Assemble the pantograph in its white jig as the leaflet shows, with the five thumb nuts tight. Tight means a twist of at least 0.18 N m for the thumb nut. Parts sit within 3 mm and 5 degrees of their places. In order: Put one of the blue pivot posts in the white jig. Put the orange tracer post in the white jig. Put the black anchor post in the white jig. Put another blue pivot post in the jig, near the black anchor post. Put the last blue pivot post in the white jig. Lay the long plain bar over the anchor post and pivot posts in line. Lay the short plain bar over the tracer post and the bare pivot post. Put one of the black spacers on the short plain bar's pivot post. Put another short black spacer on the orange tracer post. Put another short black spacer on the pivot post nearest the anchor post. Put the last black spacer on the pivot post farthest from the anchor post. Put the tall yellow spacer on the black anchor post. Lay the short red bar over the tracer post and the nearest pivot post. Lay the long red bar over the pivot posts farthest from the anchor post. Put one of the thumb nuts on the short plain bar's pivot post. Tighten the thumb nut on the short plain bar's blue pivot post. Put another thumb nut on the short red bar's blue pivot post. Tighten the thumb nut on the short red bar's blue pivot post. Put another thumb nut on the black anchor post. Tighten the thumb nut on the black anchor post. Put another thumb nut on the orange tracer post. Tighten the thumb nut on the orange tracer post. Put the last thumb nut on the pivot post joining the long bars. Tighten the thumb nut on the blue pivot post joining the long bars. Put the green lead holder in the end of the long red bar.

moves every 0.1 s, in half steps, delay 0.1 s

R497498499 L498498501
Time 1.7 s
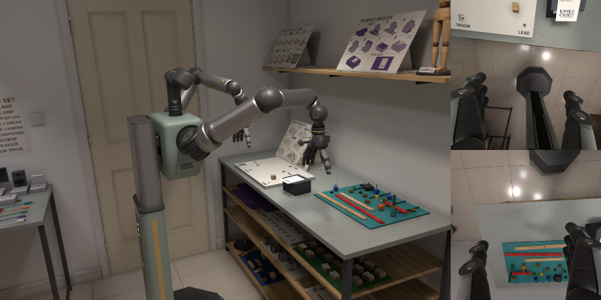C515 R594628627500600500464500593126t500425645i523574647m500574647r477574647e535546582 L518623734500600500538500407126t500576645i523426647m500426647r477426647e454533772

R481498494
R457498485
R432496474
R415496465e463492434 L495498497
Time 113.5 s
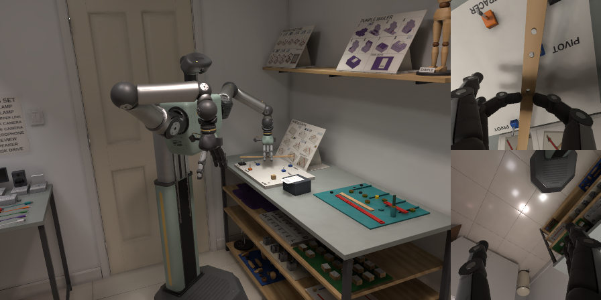C515 R479611584500600500553501585126t500425645i523574647m500574647r477574647e406534575 L561677835497600495513506599016t500520630i523422645m500487631r477422645e503561834

L490514501500524500500
L494516500500514500500
L496510501500506500500
hold
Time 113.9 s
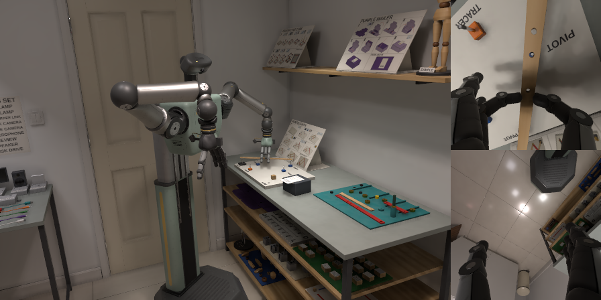C515 R479611584500600500553501585126t500425645i523574647m500574647r477574647e406534575 L560680835496600496528505596016t500520630i523422645m500487631r477422645e505561833

hold
L497498499
hold
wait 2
L499498498
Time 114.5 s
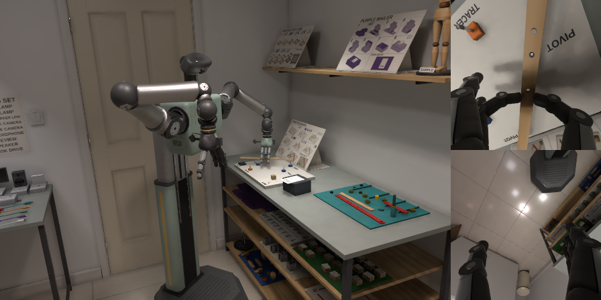C515 R479611584500600500553501585126t500425645i523574647m500574647r477574647e406534575 L560681835496600496528505596016t500520630i523422645m500487631r477422645e505561833

hold
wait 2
L496500501
hold
L496500501498502501500
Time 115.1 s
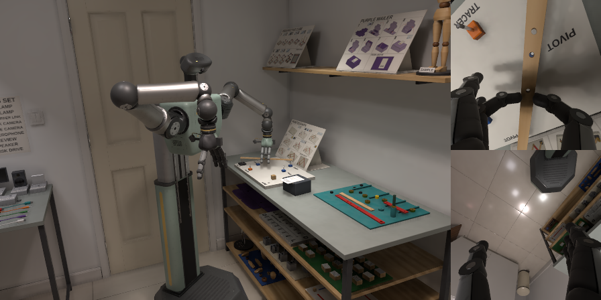C515 R479611584500600500553501585126t500425645i523574647m500574647r477574647e406534575 L560681835496600496528505596016t500520630i523422645m500487631r477422645e505561833

L496502501
L498504501
L497506499
L497506499
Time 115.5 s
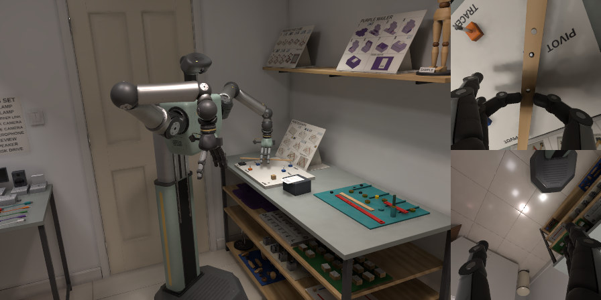C515 R479611584500600500553501585126t500425645i523574647m500574647r477574647e406534575 L560682835496600495529506596016t500520630i523422645m500487631r477422645e506562833

L497506499
hold
hold
hold
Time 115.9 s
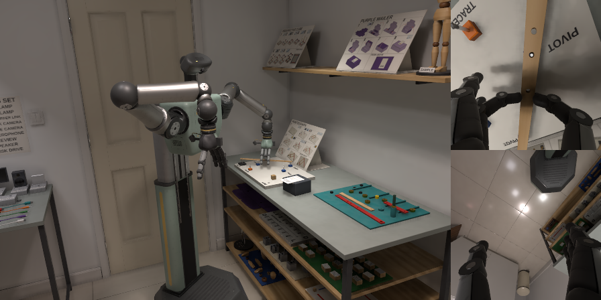C515 R479611584500600499553501585126t500425645i523574647m500574647r477574647e406534575 L560683835496600495529506596016t500520630i523422645m500487631r477422645e506562833

L498510501
L498520501e503512501
L498524501
L498520501
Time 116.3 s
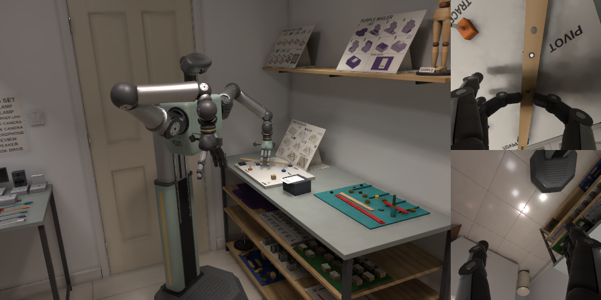C515 R479611584500600500553501585126t500425645i523574647m500574647r477574647e406534576 L560687835496600495529506596016t500520630i523422645m500487631r477422645e508564833

L498512501
hold
hold
hold
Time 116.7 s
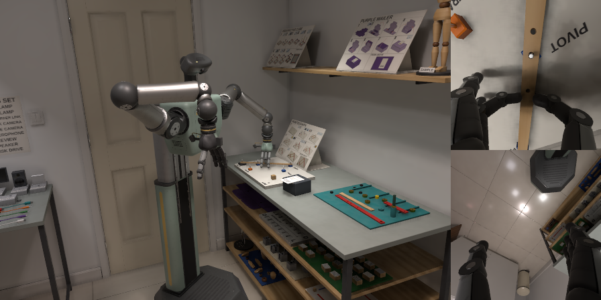C515 R479611584500600499553501585126t500425645i523574647m500574647r477574647e406534576 L560689835496600495529506596016t500519630i523422645m500487631r477422645e508565833

Lt500495497m500507497
L497498499t500499500m500501500
Lt500501500m500499500
hold
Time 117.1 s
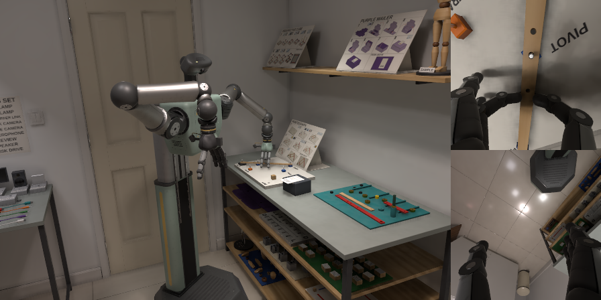C515 R479611584500600500553501585126t500425645i523574647m500574647r477574647e406534576 L560689835496600495529506596016t500520630i523422645m500486631r477422645e508565833

Lt500502500m500498500
Lt500501500i500493497m500497500r500493497
Lt500502500i500485491m500496500r500485491
Lt500504499i500484491m500493499r500481489
Lt500507499i500487491m500491499r500485490
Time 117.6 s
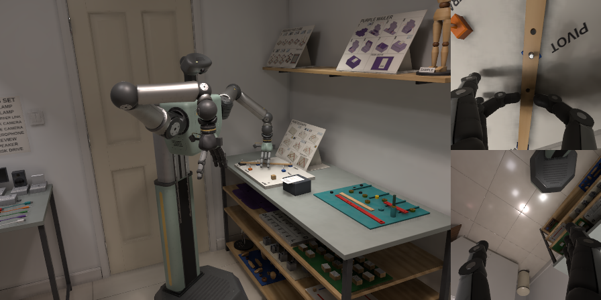C515 R479611584500600500553501585126t500425645i523574647m500574647r477574647e406534576 L560689835496600495529506595021t500521630i523413641m500483631r477413641e508565833

Li500489492m500492500r500489492
Li500492493r500494495
Li500493495r500496496
Lm500499500r500497498
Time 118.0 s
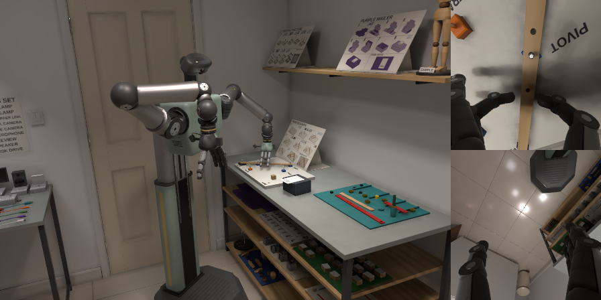C515 R479611584500600500553501585126t500425645i523574647m500574647r477574647e406534576 L560689835496600495529506595035t500527628i523400631m500475631r477400631e508565833

hold
hold
hold
L498490501t500502501m500498500
L498478501
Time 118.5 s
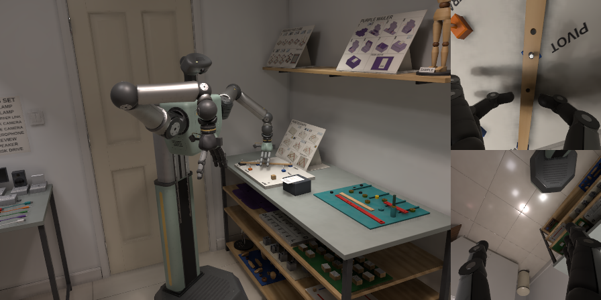C515 R479611584500600499553501585126t500425645i523574647m500574647r477574647e406534576 L560689835496600495529506595036t500528629i523397629m500474631r477397629e508565833

L496460499t500502500
L497444499t500501500
L498442501
L497448499
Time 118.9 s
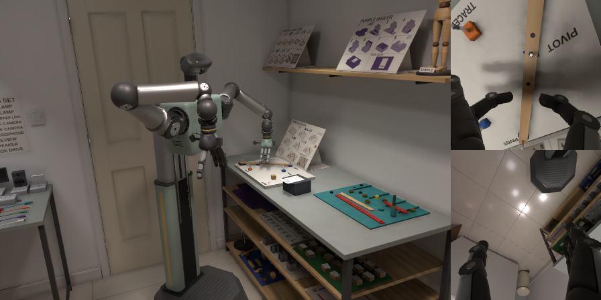C515 R479611584500600499553501585126t500425645i523574647m500574647r477574647e406534576 L560681835496600495529506596040t500530629i523397629m500473631r477398629e505562833

L497466499
L498484501
hold
hold
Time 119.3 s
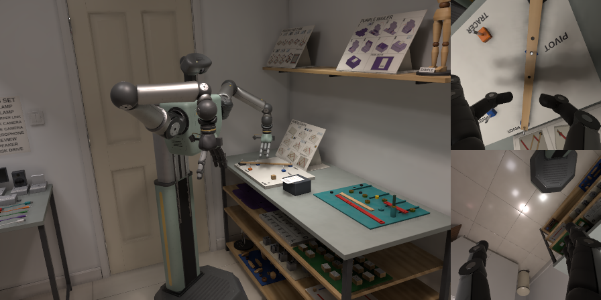C515 R479611584500600500553501585126t500425645i523574647m500574647r477574647e406534576 L560674835496600495529506596040t500530629i523397629m500472631r477398629e502558833

hold
hold
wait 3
B502499500
B506497498
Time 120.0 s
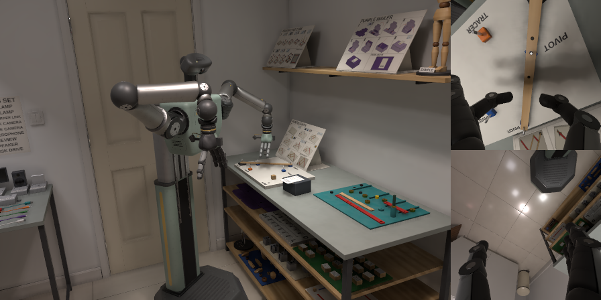C515 R479611584500600500553501585126t500425645i523574647m500574647r477574647e406534575 L560674835496600495529506596040t500530629i523397629m500472631r477398629e502558833

L497498499 B513495496
B520492494
B527489492
B533486490
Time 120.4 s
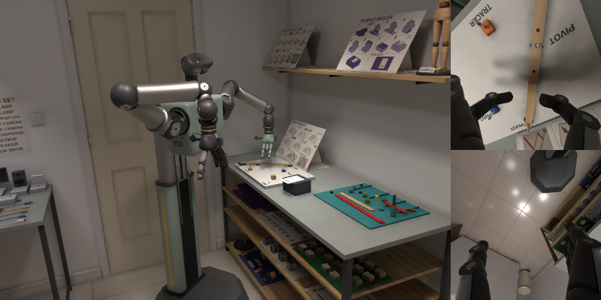C515 R480610579500600499554501584126t500425645i523574647m500574647r477574647e409534569 L565674828496600494530507595040t500530629i523397629m500472631r477398629e509558825

B539484488
B544481487
B548479485
B554477484
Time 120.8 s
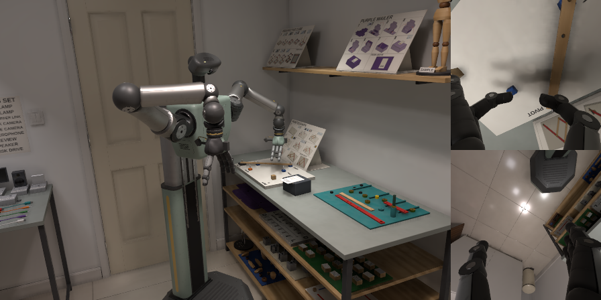C515 R487611561500600499557501582126t500425645i523574647m500574647r477574647e415534554 L581674808496600495534506594040t500530629i523397629m500472631r477398629e525558806

B557476483
B561474481
B563473480
B565472480
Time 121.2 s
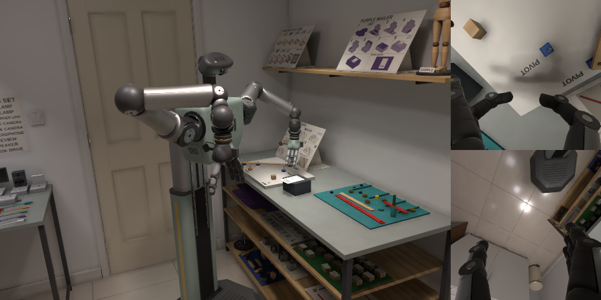C515 R495611536500600499561501579126t500425645i523574647m500574647r477574647e423534533 L602674777496600495539506592040t500530629i523397629m500472631r477398629e547558778

B566471480
B567471480
B566472480
B565473480
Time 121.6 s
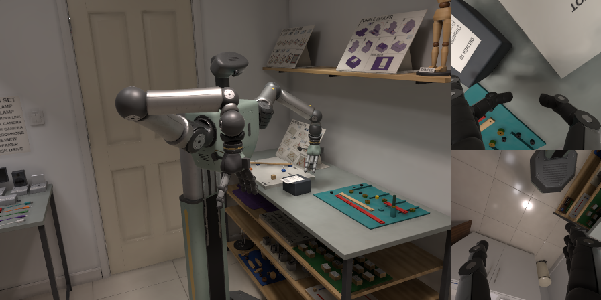C515 R502611507500600500566501575126t500425645i523574647m500574647r477574647e430534508 L624674742495600495544506589040t500530629i523397629m500472631r477398629e569558745

B563473481
B561474482
B558475482
B554477483
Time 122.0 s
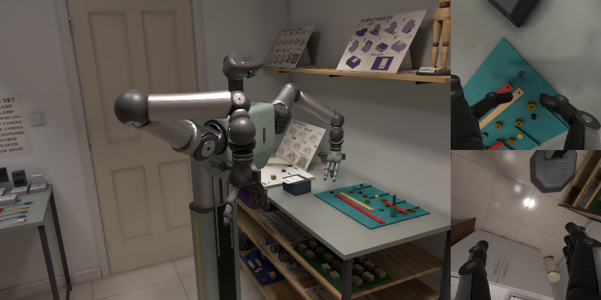C515 R507611484499600500570501572126t500425645i523574647m500574647r477574647e434534491 L640674711495600496549506587040t500530629i523397629m500472631r477398629e583558722

B550479485
B544481487
B540483488
B533486490
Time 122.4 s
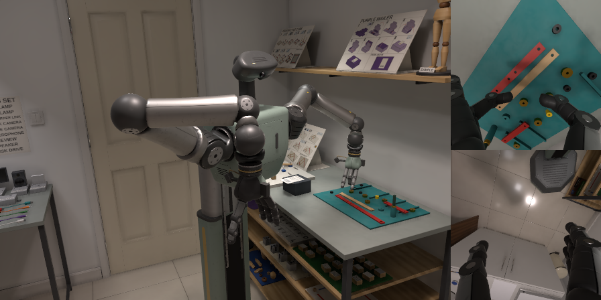C515 R510611459499600500573501568126t500425645i523574647m500574647r477574647e438534468 L655674679495600496553506584040t500530629i523397629m500472631r477398629e599558691

B527489492
B521491494
B514494495
B507497497
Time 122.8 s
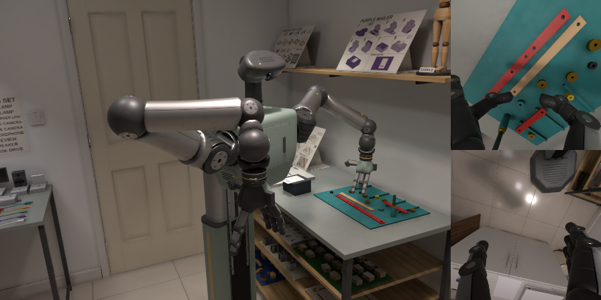C515 R511611448500600500575500566126t500425645i523574647m500574647r477574647e439534461 L660674666495600496555506583040t500530629i523397629m500472631r477398629e604558681

hold
hold
hold
hold
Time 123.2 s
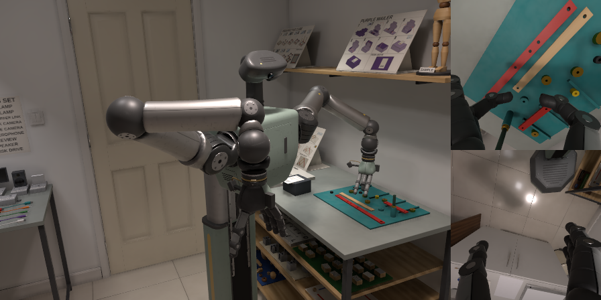C515 R511611447500600500575501566126t500425645i523574647m500574647r477574647e439534460 L661674664495600496555506583040t500530629i523397629m500472631r477398629e605558679

hold
hold
hold
hold
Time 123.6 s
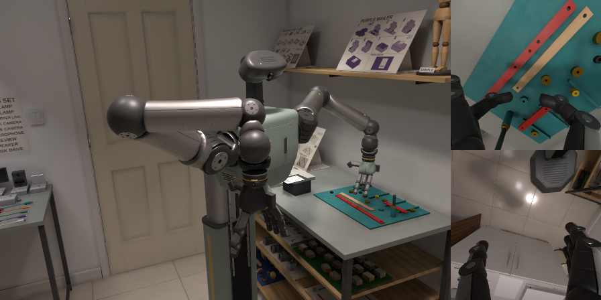C515 R511611447499600500575501566126t500425645i523574647m500574647r477574647e439534460 L662674663495600496555506583040t500530629i523397629m500472631r477398629e606558679

L499498503500484500500t500501500m500498500
L500500500498470501500t500505501m500495501
L502500499498464501500t500508505m500492505
L501498502498464501500t500511510m500489510
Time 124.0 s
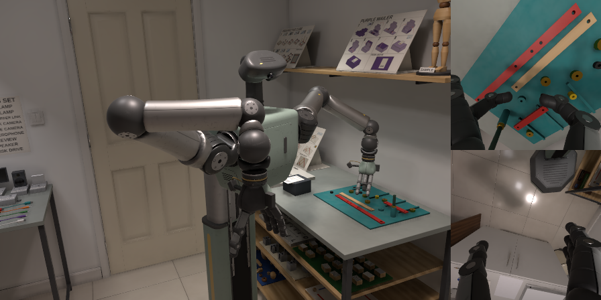C515 R511611447500600500575501566126t500425645i523574647m500574647r477574647e439534460 L662674664495600495546507589042t500531629i523397629m500471631r477398629e605559679

L499498503498464501500t500512513m500492511
L501500502497462499500t500511512m500490511
L501500502497462499500m500493507
L501500502498464501500e488514508
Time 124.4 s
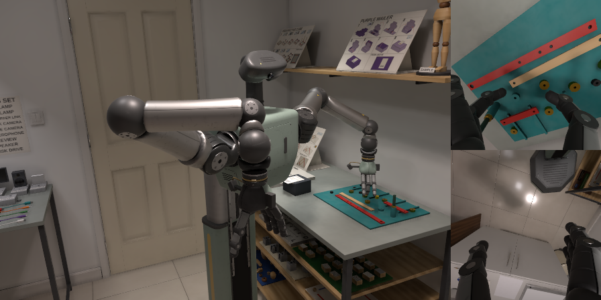C515 R511611447499600500575501566126t500425645i523574647m500574647r477574647e439534460 L663674664497600492516508598071t500545643i523397629m500457645r477398629e603561680

L500500500498464501500
L500500500497464499500
L501498502497464499500
L501498502497464499500
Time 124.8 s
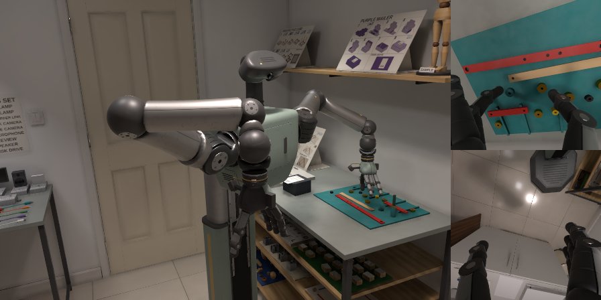C515 R511611447499600500575501566126t500425645i523574647m500574647r477574647e439534460 L663675664500600490489510599077t500548646i523397629m500454647r477398629e600563682

L500500500497462499500t500500499
L500500500497464499500
L500500500500464500500
L500500500500464500500
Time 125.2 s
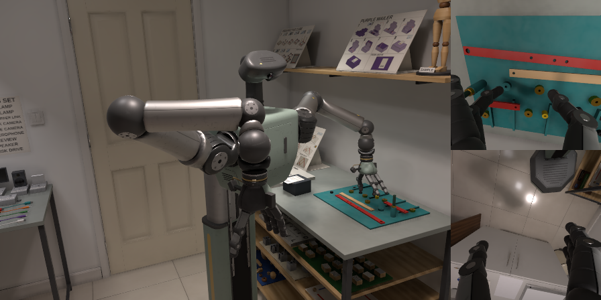C515 R511611447499600500575501566126t500425645i523574647m500574647r477574647e439534460 L664675664503599489465511593076t500547645i523397629m500454647r477398629e598565683

L500500500497464499500e485516507
L501500502497464499500
L501500502499464498500
L500500500499464498500
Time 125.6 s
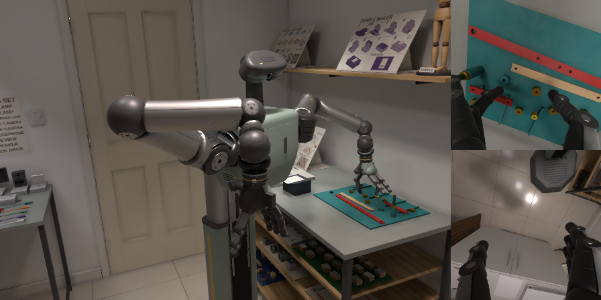C515 R511611447499600500575501566126t500425645i523574647m500574647r477574647e439534460 L664675664507599489441512580077t500548645i523397629m500454647r477398629e596568684

L500500500499462498500
L500500500499462498500
L500500500499464498500e484516508
L500500500499464496500
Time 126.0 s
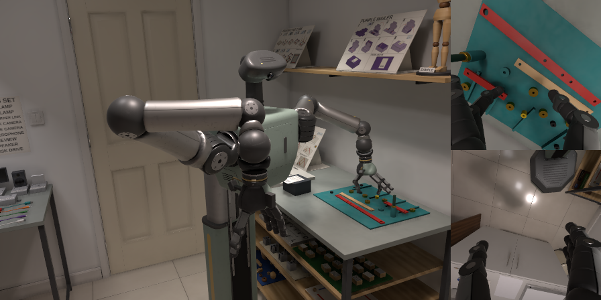C515 R511611447499600500575501566126t500425645i523574647m500574647r477574647e439534460 L665676664511599492421513560077t500548645i523397629m500454647r477398629e593569685

L501502502499464498500
L501502502499464498500
L500500500499464498500
L499500498499464498500
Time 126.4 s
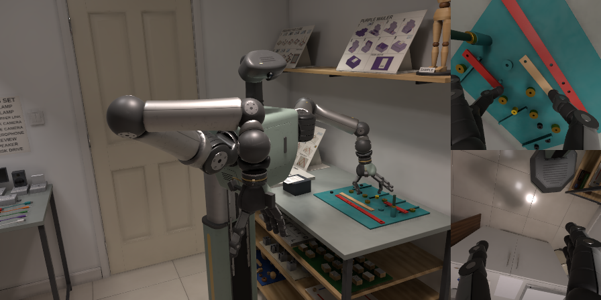C515 R511611447499600500575501566126t500425645i523574647m500574647r477574647e439534460 L666676664515599495407516533077t500548645i523397629m500454647r477398629e591573686

L500502500499464498500
L502502499499464498500
L502502499499464498500e500516500
L500502500501464497500
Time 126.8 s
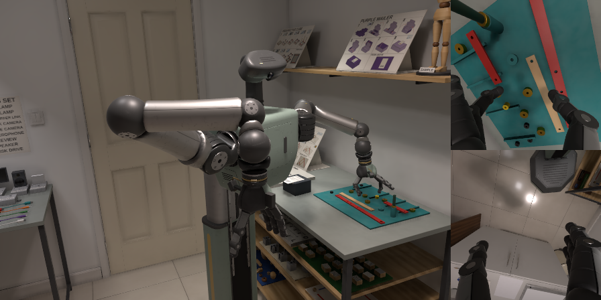C515 R511611447499600500575501566126t500425645i523574647m500574647r477574647e439534460 L666677664517599498402517510077t500548645i523397629m500454647r477398629e591574686

L500504500501464497500
L500506500501464497500
L502506499501464497500
L502508499499468498500
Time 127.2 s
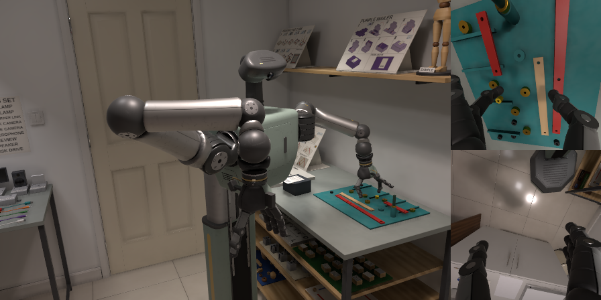C515 R511611447499600500575501566126t500425645i523574647m500574647r477574647e439534460 L667679664518598505404519480077t500548645i523397629m500454647r477398629e592577686

L500514500499478498500
L499518503502486499500
L498512501e504514499
Le500508500
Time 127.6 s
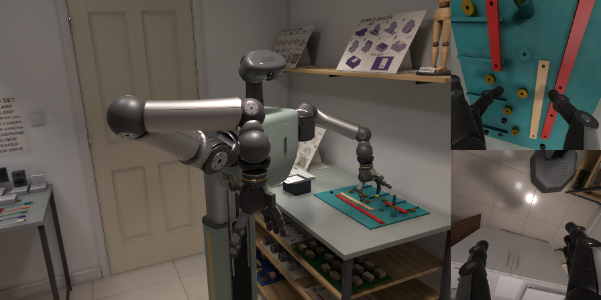C515 R511611447499600500575501566126t500425645i523574647m500574647r477574647e439534460 L667682664518598508408520466077t500548645i523397629m500454647r477398629e593580685

hold
hold
L498514501
L498530501
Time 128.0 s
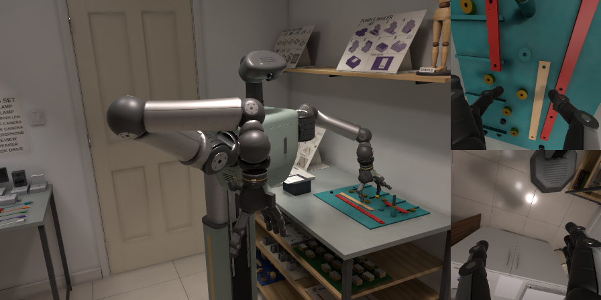C515 R511611447500600500575501566126t500425645i523574647m500574647r477574647e439534460 L667682664518598508408520466077t500548645i523397629m500454647r477398629e594580685

L498534501
L501528502497500499500
L508516504
L513504506
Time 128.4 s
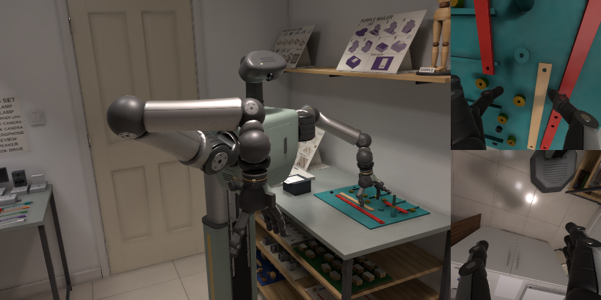C515 R511611447499600500575501566126t500425645i523574647m500574647r477574647e439534460 L667689664518598508408520466077t500548645i523397629m500454647r477398629e595581684

L517498507
L519498506
L519498506
L518498509
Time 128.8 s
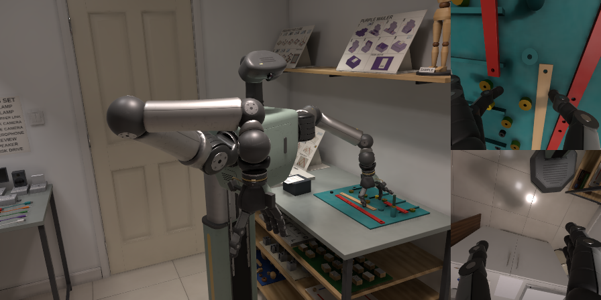C515 R511611447500600500575501566126t500425645i523574647m500574647r477574647e439534460 L672690666518598507408520466077t500548645i523397629m500454647r477398629e599582683

L518498509
L517496507
L508486504e500502500
L498474501e492502503
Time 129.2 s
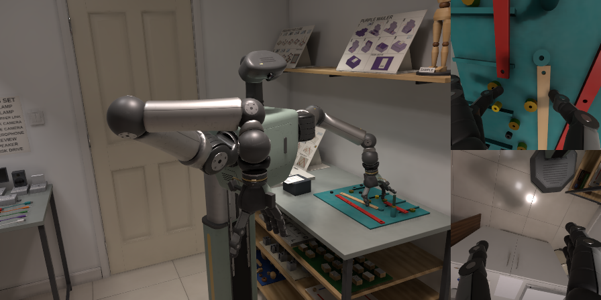C515 R511611447499600500575501566126t500425645i523574647m500574647r477574647e439534460 L676689667518598507408520466077t500548645i523397629m500454647r477398629e601582682

L494466500
L496462499
L496474501
hold
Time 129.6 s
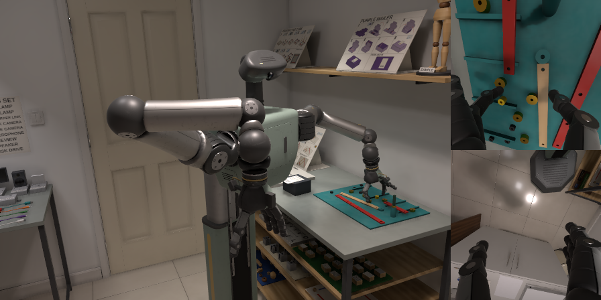C515 R511611447500600500575501566126t500425645i523574647m500574647r477574647e439534460 L675682667519598507408520466077t500548645i523397629m500454647r477398629e599580683

hold
hold
L496486501500510500500t500497499m500503498
L492474503500520500500t500493495m500507494
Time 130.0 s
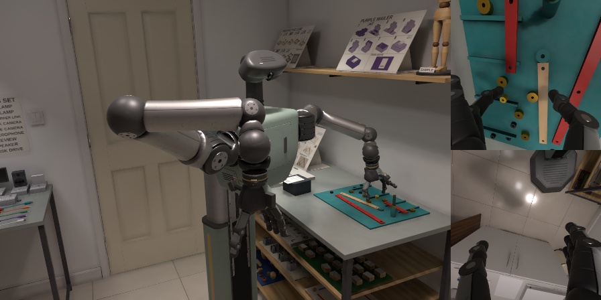C515 R511611447499600500575501566126t500425645i523574647m500574647r477574647e439534460 L675682667518598507408520466077t500548645i523397629m500454647r477398629e598580684

L491476505501528502500t500490490m500510489
L491486505501534502500t500489486m500510486
L494492506501536502500t500489488m500510489
L492494507501536502500t500491492m500510494
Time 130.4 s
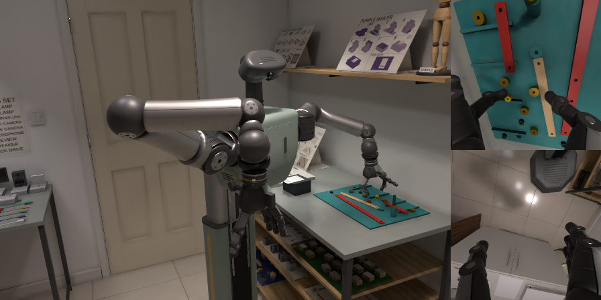C515 R511611447500600500575501566126t500425645i523574647m500574647r477574647e439534460 L674678668518598503402518488053t500537635i523397629m500466634r477398629e596577684

L492494507498536501500m500509498e489494506
L491494505498538501500m500503499e491496503
L491494505501536502500t500498500m500503500
L491494505501536502500t500499503m500501500
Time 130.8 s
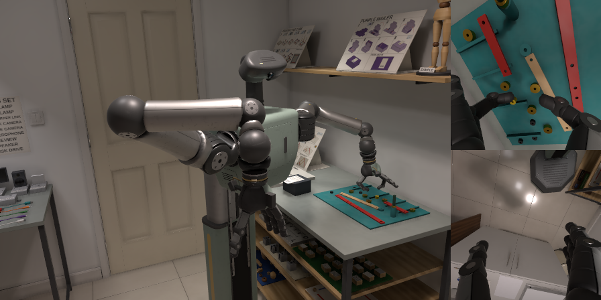C515 R511611447499600500575501566126t500425645i523574647m500574647r477574647e439534460 L673677669517598498402517511037t500529627i523397629m500475631r477398629e595576685

L493496504500536500500t500498500i500502501m500507498r500502501
L494496506500536500500t500498500i500500499m500501500r500500499
L492496507501536502500t500498499i500500499m500502499r500499500
L491496505501536502500t500495499i500502502m500505498r500502502
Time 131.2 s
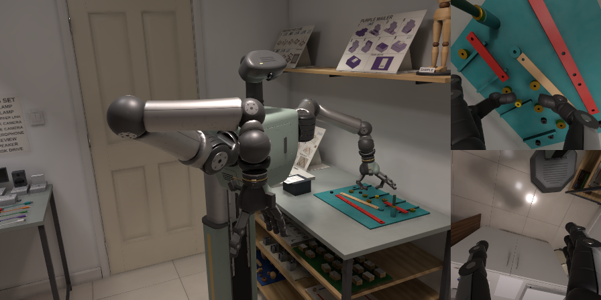C515 R511611447499600500575501566126t500425645i523574647m500574647r477574647e439534460 L672676670515599494410516541032t500528629i523399630m500478630r477399630e595572684

L491498505501536502500t500498501i500499500m500499501r500499500
L491498505501536502500m500498501
L491496505500536500500e507494496
L491496505502536499500e502494499
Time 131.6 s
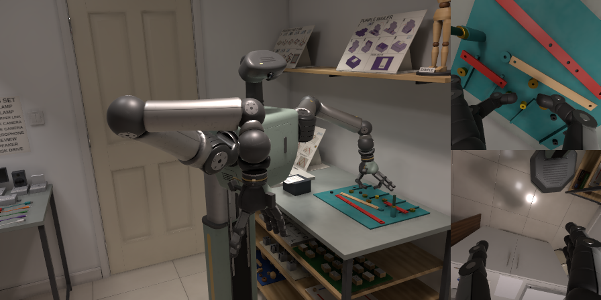C515 R511611447499600500575501566126t500425645i523574647m500574647r477574647e439534460 L670676671511599491422514561029t500525629i523398629m500479630r477398629e597570684

L492496507503536501500
L494498506503536501500
L493500504501536502500
L493498504500536500500
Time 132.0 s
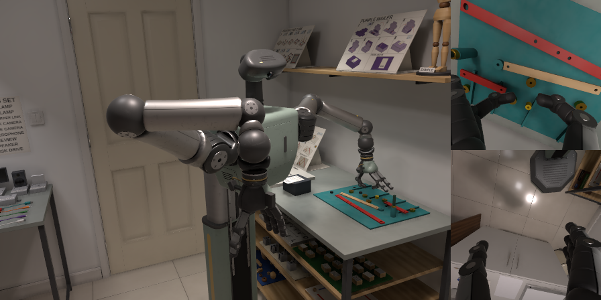C515 R511611447499600500575501566126t500425645i523574647m500574647r477574647e439533459 L669676672507599489444513582031t500525629i523398629m500477630r477397629e599567683

L491498505502536499500
L491498505502534499500
L491498505501536502500
L491498505503536501500
